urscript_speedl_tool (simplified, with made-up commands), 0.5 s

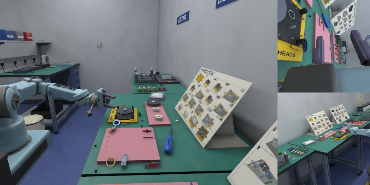R -136 313 804, 93 13 -36, 7 -98 -17, 47. Base. Camera 1219, 0 29 96, 100 0 0

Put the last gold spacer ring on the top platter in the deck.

speedl(in_tool([-0.045, 0.026, 0.069, 0.06, -0.65, 0.39]), a=5)
rq_move(87)
set_base([0.000, 0.000, 0.000])
